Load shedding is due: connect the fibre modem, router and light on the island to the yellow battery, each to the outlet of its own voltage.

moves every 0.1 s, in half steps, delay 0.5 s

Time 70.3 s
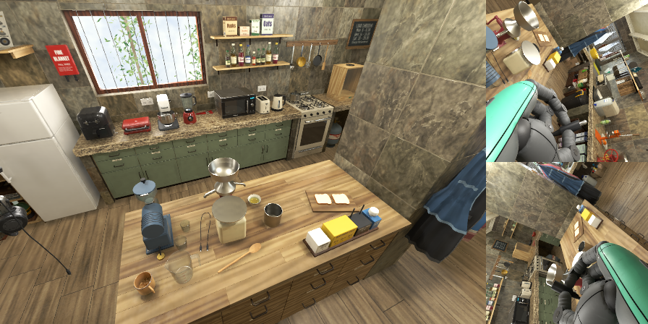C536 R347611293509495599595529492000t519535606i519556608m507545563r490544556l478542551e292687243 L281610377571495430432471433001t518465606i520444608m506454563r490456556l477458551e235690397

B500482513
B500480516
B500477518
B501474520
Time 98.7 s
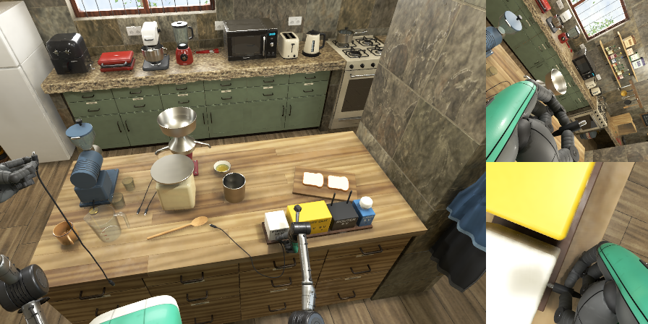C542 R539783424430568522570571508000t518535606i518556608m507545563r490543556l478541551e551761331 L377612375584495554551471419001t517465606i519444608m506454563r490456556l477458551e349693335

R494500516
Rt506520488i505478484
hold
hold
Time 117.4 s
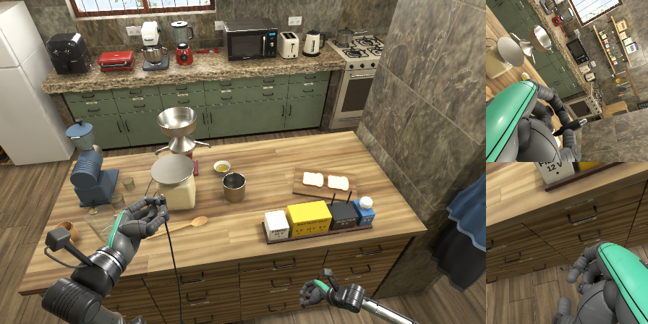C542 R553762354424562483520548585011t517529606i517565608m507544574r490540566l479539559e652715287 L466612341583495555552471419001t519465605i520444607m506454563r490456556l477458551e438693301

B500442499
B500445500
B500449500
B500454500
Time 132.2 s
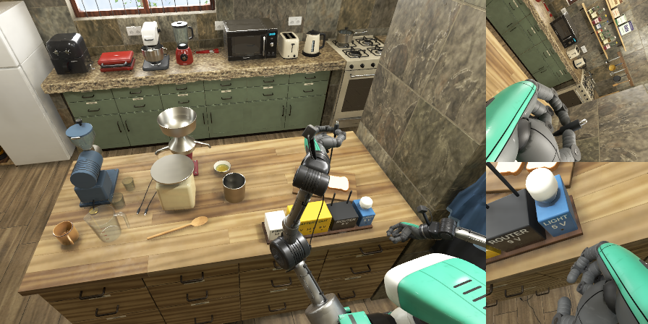C542 R650762414424562484521548585011t517529606i517565608m507544574r490540566l479539559e748715346 L562612402584495554551471419001t519465606i520444607m506454563r490456556l477458551e534692362

hold
hold
hold
hold
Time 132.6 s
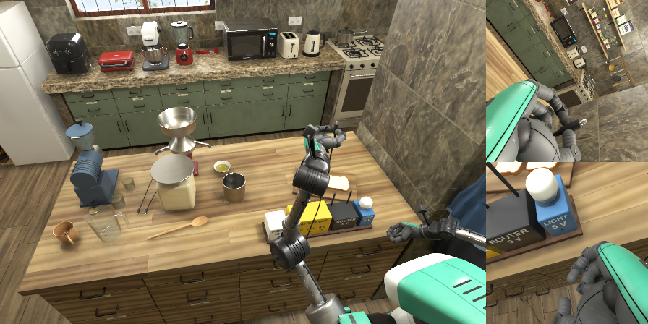C542 R650762414424562484521548585011t517529606i517565608m507544574r490540566l479539559e748715346 L562612402584495554551471419001t519465606i520444607m506454563r490456556l477458551e534692362

hold
hold
hold
hold
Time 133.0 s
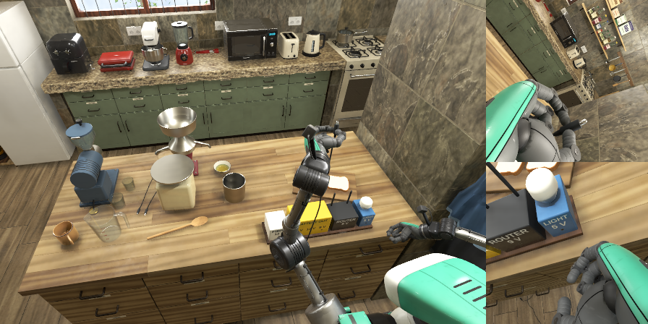C542 R650762414424562484521548585011t517529606i517565608m507544574r490540566l479539559e748715346 L562612402584495554551471419001t519465606i520444607m506454563r490456556l477458551e534692362

hold
hold
hold
hold
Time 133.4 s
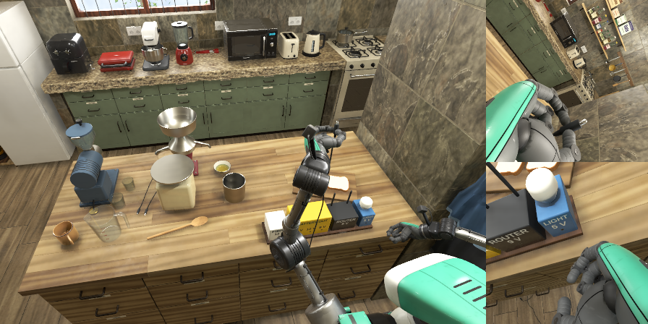C542 R650762414424562484521548585011t517529606i517565608m507544574r490540566l479539559e748715346 L562612402584495554551471419001t519465606i520444607m506454563r490456556l477458551e534692362

hold
hold
hold
hold
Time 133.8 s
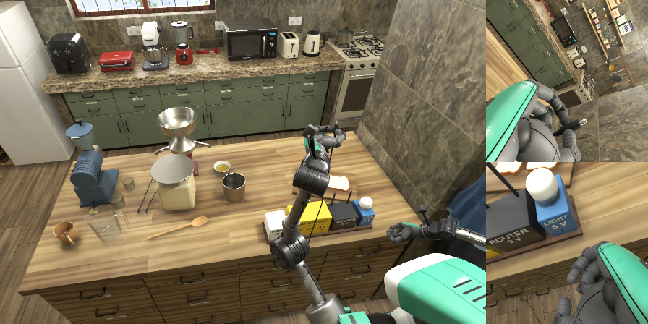C542 R650762414424562484521548585011t517529606i517565608m507544574r490540566l479539559e748715346 L562612402584495554551471419001t519465606i520444607m506454563r490456556l477458551e534692362

hold
hold
hold
hold
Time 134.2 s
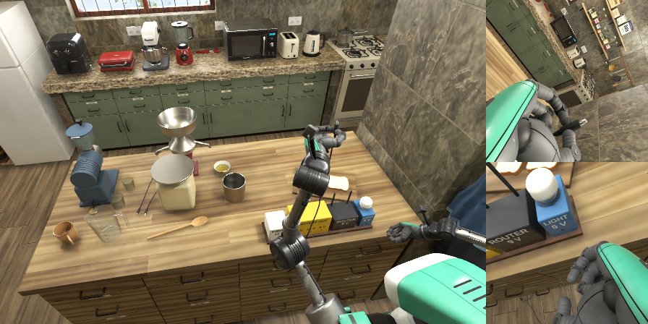C542 R650762414424562484521548585011t517529606i517565608m507544574r490540566l479539559e748715346 L562612402584495554551471419001t519465606i520444607m506454563r490456556l477458551e534692362

L482494508
L460486516502496500500
L434478526504492500500
L416472534506486502500
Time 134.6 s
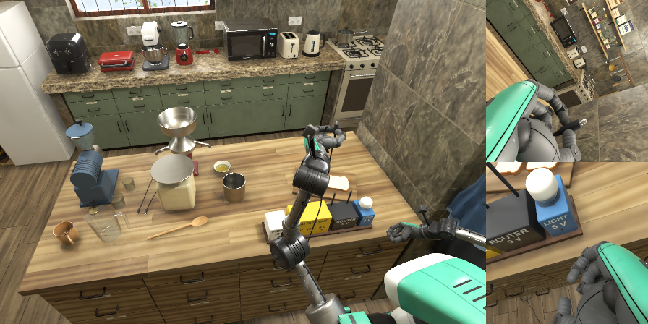C542 R650762414424562484521548585011t517529606i517565608m507544574r490540566l479539559e748715346 L562612402584495554551471419001t519465606i520444607m506454563r490456556l477458551e534692362

L408470538508484504500t502490495i501510494
L408470538510482504500t502488494i501511493
L408472540512482506500t502486492i500514491
L410474540512482506500t502484490i499515489
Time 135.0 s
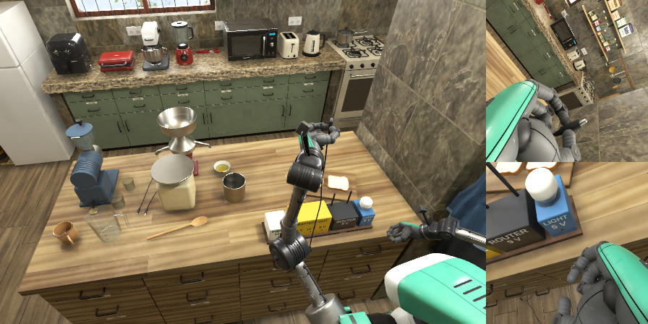C542 R650762414424562484521548585011t517529606i517565608m507544574r490540566l479539559e748715346 L555610406582495556553472420001t519465606i520444607m506454563r490456556l477458551e533691360

L410482542510482506500t502482490i503516489
L412492546508482506500t503481488i504518487
L414506552506482506500t502481488
L418518556504482504500
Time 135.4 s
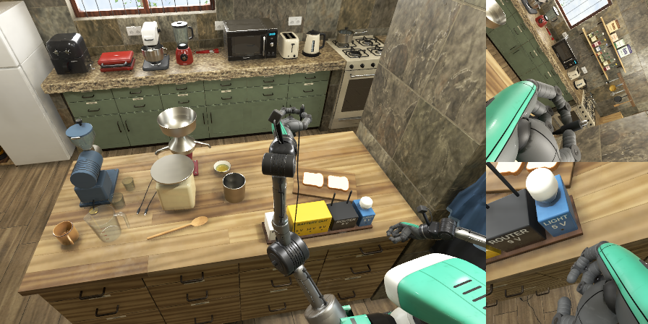C542 R650762414424562484521548585011t517529606i517565608m507544574r490540566l479539559e748715346 L535604414576494565562479425000t519465606i519444607m506454563r490456556l477458551e531685354

L424536558500482500500
L432552560494480496500
L440566562486480488500
L452578560482482482500
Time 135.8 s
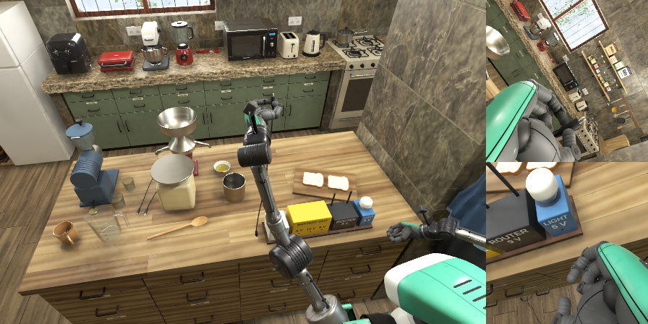C542 R650762414424562484521548585011t517529606i517565608m507544574r490540566l479539559e748715346 L517603425569493572571486431000t520464606i519444607m506454563r490456556l477458551e533679348

L468586554478486480500
L476594548476486480500t502483490i504517488
L494590530480488482500t501486493i503514491l501500500
L510588514484490486500t500490495i502511493m500500499r500500499l501500499e452602536
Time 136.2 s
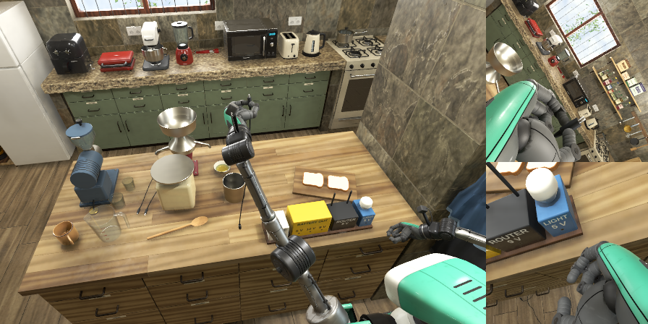C542 R650762414424562484521548585011t517529606i517565608m507544574r490540566l479539559e748715346 L501615439558495582579478443000t519464606i519444607m506454563r490456556l477458551e533678348

L522576498486492490500
L532560484490494494500t500488493i501513491
L538544474492496496500t502485492i498514490m500500501l500500501
L542534468494496496500t503483490i499516489r500500501
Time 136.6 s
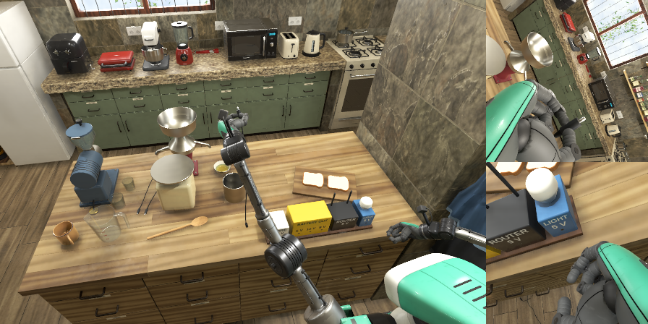C542 R650762414424562484521548585011t517529606i517565608m507544574r490540566l479539559e748715346 L497632447550501587580462454000t519464606i519444608m506454563r490456556l478458551e528692357

L542530466494498496500t504482489i502518487
L542530468494498498500t503481488i503518486
L546536464492498498500
L556548454490496496500
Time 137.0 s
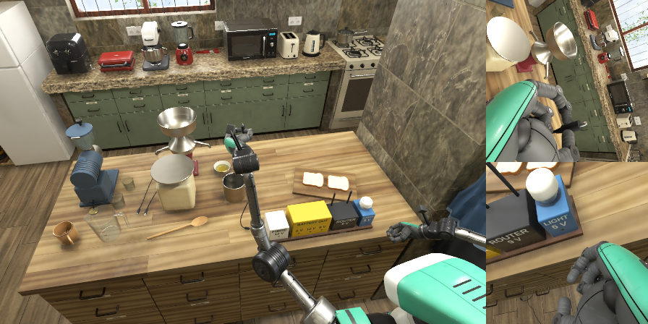C542 R650762414424562484521548585011t517529606i517565608m507544574r490540566l479539559e748715346 L502646445544505590581454463000t518464606i521444608m506454562r490457555l478458550e520709360

L562560448488496494500
L564566446488496494500e476542476
L562572448486496496500e464530456
L558578448484498496500e456518438
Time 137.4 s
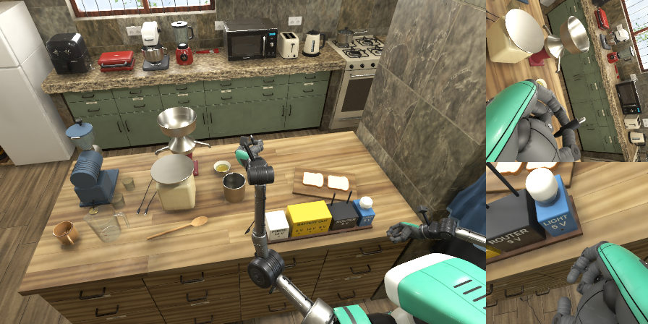C542 R650762414424562483521548585011t517529606i517565608m507544574r490540566l479539559e748715346 L513655437541508591581450468000t519464606i519444608m506454563r490457556l478458551e517718359

L554584450482500496500e454512426
L550586454482500494500e462514432
L546592460482502494500e480528458
L540596468482502494500e488538470
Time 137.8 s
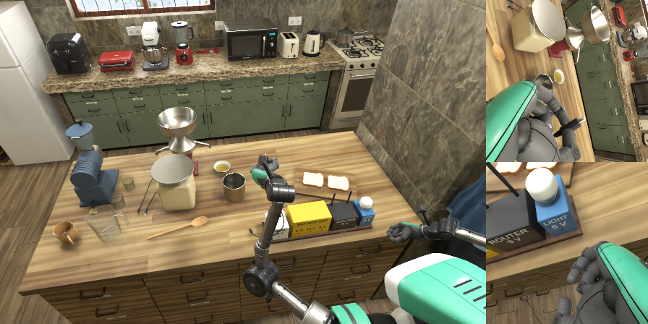C542 R650762414424562483521548585011t517529606i517565608m507544574r490540566l479539559e748715346 L524667428537513592580446475000t519464606i519444608m506454563r490457556l478458551e511727354

L532600474480502494500e488540466
L526602480480504494500e486534456
L520604484480504494500
L514608488480504494500
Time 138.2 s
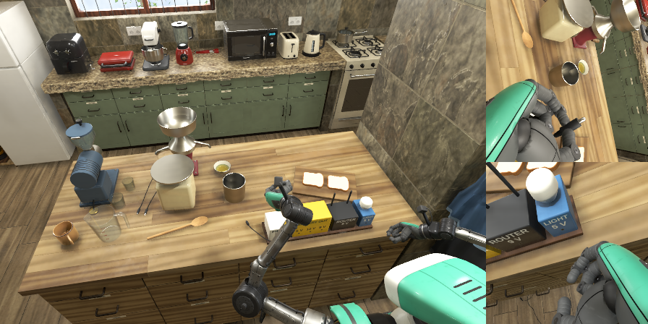C542 R650762414424562484521548585011t517529606i517565608m507544574r490540566l479539559e748715346 L536689417537524590578440484000t519464606i519444608m506454563r490457556l478458551e504732342

L510608494478506494500
L506608498478506494500
L504608498478508496500
L504608498478508496500
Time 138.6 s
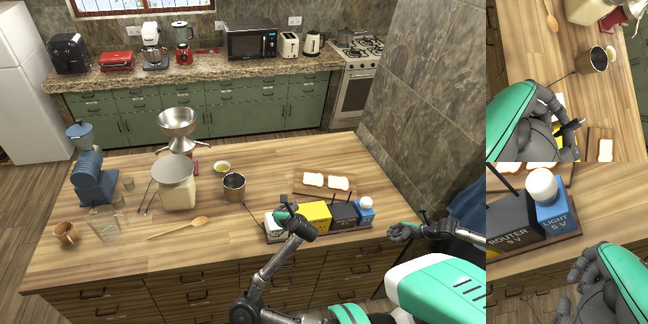C542 R650762414424562483521548585011t517529606i517565608m507544574r490540566l479539559e748716346 L541711413539534586576435491000t519464606i519444608m506454563r490457556l478458551e501740333

L504608500478508496500
L502608500480508496500
L502610500480510496500
L504608500480510498500
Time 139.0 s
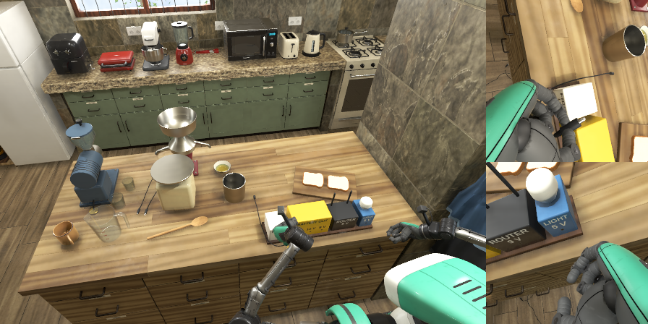C542 R650762414424562483521548585011t517529606i517565608m507544574r490540566l479539559e748716346 L542732413544544579573432497000t519464606i519444608m506454563r490457556l478458551e499745322

L504608500478510498500
L504608500476512496500
L504594500476510496500
L502568500482508496500
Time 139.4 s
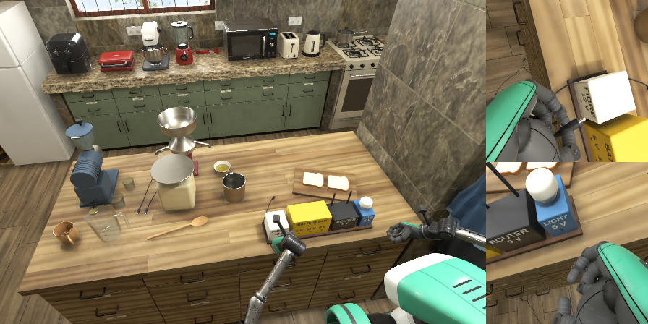C542 R650762414424562484521548585011t517529606i517565608m507544574r490540566l479539559e748716346 L543758413551554567571430503000t519464606i519444608m506454563r490457556l478458551e500750315

L502538500488504498500t501482489i504519486
L502516498494502500500t500486492i503516489m500500499r500500499
Lt500490495i502512492l500500499
Lt500493497i502509494
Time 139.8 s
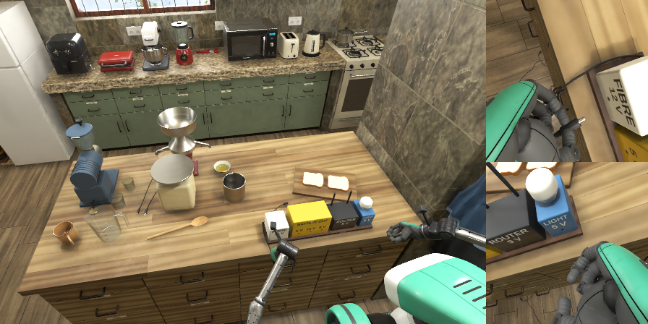C542 R650762414424562484521548585011t517529606i517565608m507544574r490540566l479539559e748716346 L544780412557563553570429509000t519464606i519444608m506454563r490457556l478458551e501756315

hold
hold
hold
hold
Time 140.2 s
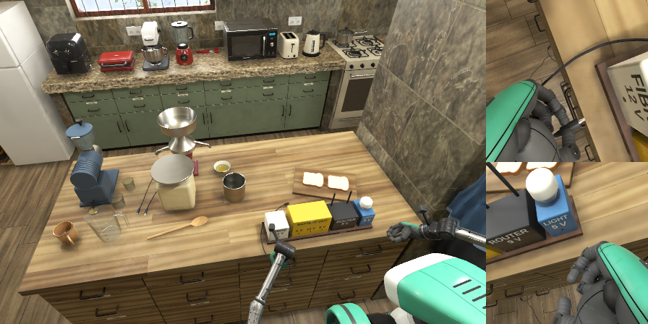C542 R650762414424562484521548585011t517529606i517565608m507544574r490540566l479539559e748716346 L545783412558565550570429511000t519464606i519444608m506454562r490457556l478458551e502757316

hold
hold
hold
hold
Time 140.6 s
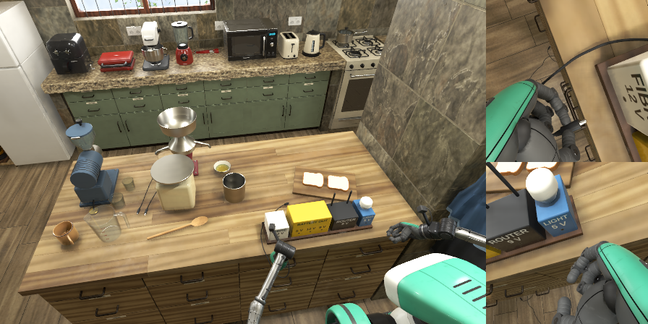C542 R650762414424562484521548585011t517529606i517565608m507544574r490540566l479539559e748716346 L545783412558565550570429511000t518465606i521444608m506454562r490457555l477458550e502757316

L500500500
hold
hold
L492480504
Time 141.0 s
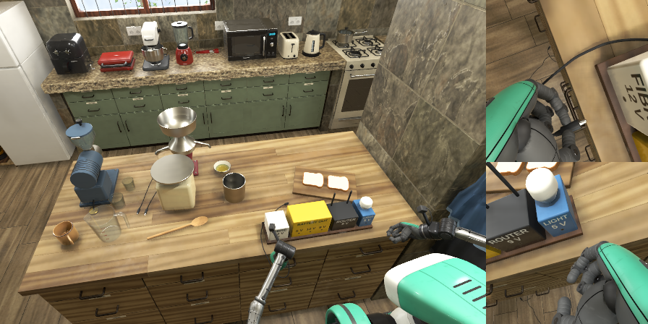C542 R650762414424562484521548585011t517529606i517565608m507544574r490540566l479539559e748716346 L545783412558565550570429511000t518465606i521444608m506454562r490457555l477458550e502757316

L480460508502500504500
L460446518506498512500
L442444528508496520500
L428452536506496526500
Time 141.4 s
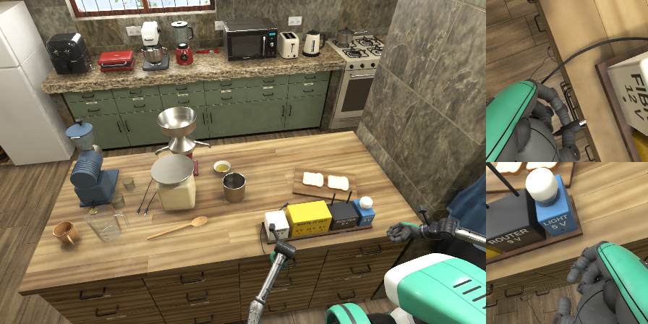C542 R650762414424562484521548585011t517529606i517565608m507544574r490540566l479539559e748716346 L545783412558565550570429511000t518465606i521444608m506454562r490457555l477458550e502757316

L418468540504496526500
L414482542504498526500t501490494i501511492m500500501l501500501
L414492542502498528500t501488493i501513491
L412498542500498530500t502486492i503514490
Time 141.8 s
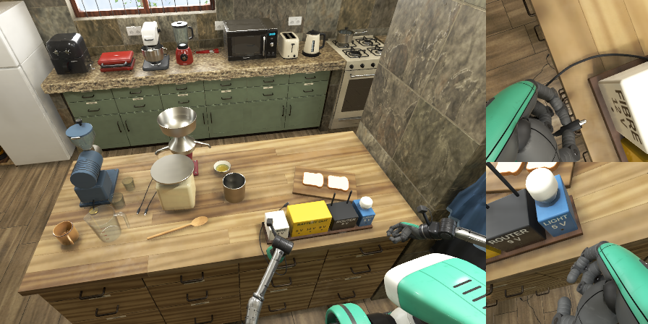C542 R650762414424562484521548585011t517529606i517565608m507544574r490540566l479539559e748716346 L535772417550568554576436509000t518465606i521444608m506454562r490457555l477458550e501754319

L412500544500496530500t502484491i504516488
L412504544498496530500t502482490i504518487
L414512542496498530500t502481489i505518486
L418526540494498532500
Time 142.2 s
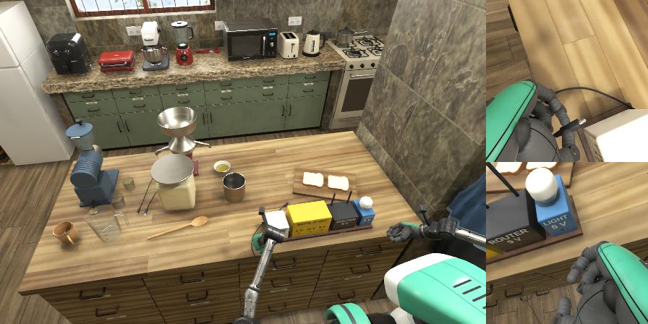C542 R650762414424562484521548585011t517529606i517565608m507544574r490540566l479539559e748716346 L519769425538574555586450509000t518465606i519444608m506454562r490457555l478458551e502753325

L426542536492498532500
L448564528490498532500
L470582516490500532500
L488574506492500526500e510516506
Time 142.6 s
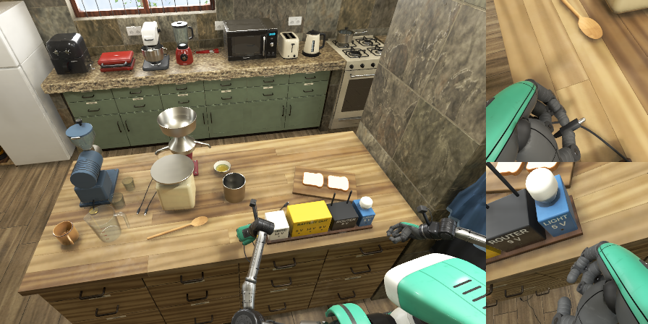C542 R650762414424562484521548585011t517529606i517565608m507544574r490540566l479539559e748716346 L497771435518583553595471512000t519464606i519444608m506454563r490457555l478458551e503753331

L498552502494500518500
L500524500
L502512498t501485492i504516489m500500499
L500502500500498502500t500490495i503512492l500500499
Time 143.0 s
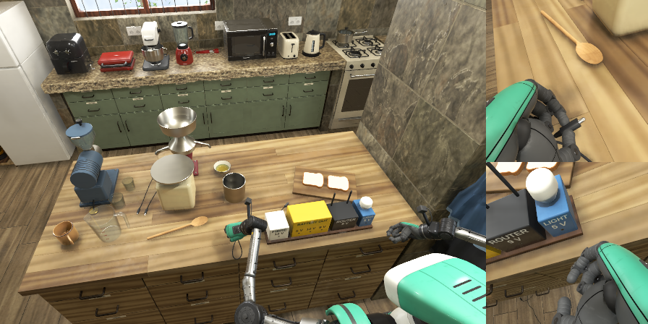C542 R650762414424562484521548585011t517529606i517565608m507544574r490540566l479539559e748716346 L487782440501588548599491513000t519464606i519444608m506454563r490457555l478458551e506756336

L500500500t500493497i502509494
L500498500500500500500
hold
L500500502
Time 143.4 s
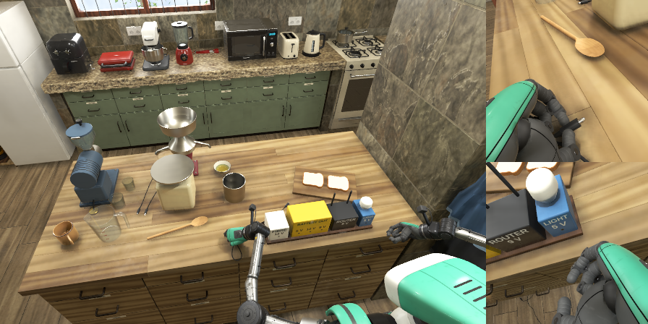C542 R650762414424562484521548585011t517529606i517565608m507544574r490540566l479539559e748715346 L486789440494589545599500513000t519464606i519444608m506454562r490457555l478458551e507757337

L496502518
L490502536
L488502546
L490502544t500490495i503511492m500500501l501500501
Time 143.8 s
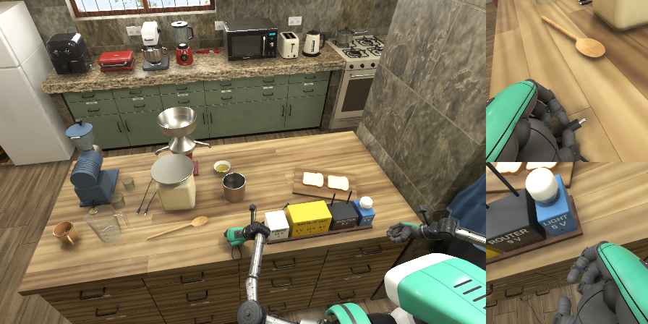C542 R650762414424562484521548585011t517529606i517565608m507544574r490540566l479539559e748715346 L486789440494589545599500514000t519465606i519444608m506454562r490457555l478458550e508758337

L494502526t500488494i503513491
L498500510t500486492i503515489
Lt500487493i503514490
Lt500491496i502510493m500500499
